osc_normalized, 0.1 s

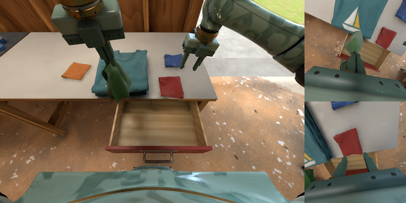R 545 -158 978, 1 14 -99, -3 -99 -14, 49. L 417 115 1101, 14 0 -99, 18 -98 3, 3. Base. Head 0 57. Camera 165 0 1289, 54 0 -84, 0 -100 0

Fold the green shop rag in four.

[-0.032, -0.057, 0.018, -0.021, 0.000, -0.078, 0.11, 0.086, 0.006, 0.013, -0.016, -0.008, 0.049, 0.91, 0.000, 0.000, 0.000, 0.000, 0.000]
